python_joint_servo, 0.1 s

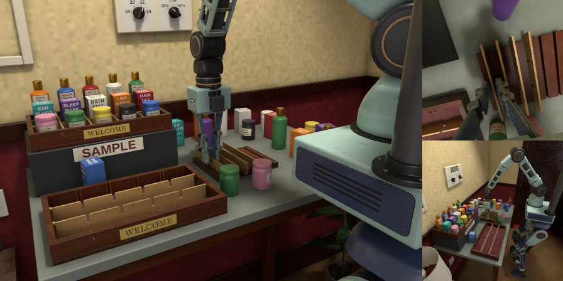R joints -28 38 -14 114 17 30 2, 455 127 848, 0 0 -100, 0 -100 0, 17. Torso joints 377. Base. Camera -311 536 1192, 83 -45 -33, -48 -88 -2
arm.servo_j([-0.486, 0.663, -0.237, 1.990, 0.291, 0.523, 0.043])
arm.gripper.move(0.017)
torso.move(0.377)
base.move(0.000, 0.000, 0.000)

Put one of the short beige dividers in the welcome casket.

arm.servo_j([-0.480, 0.673, -0.230, 1.991, 0.296, 0.509, 0.038])
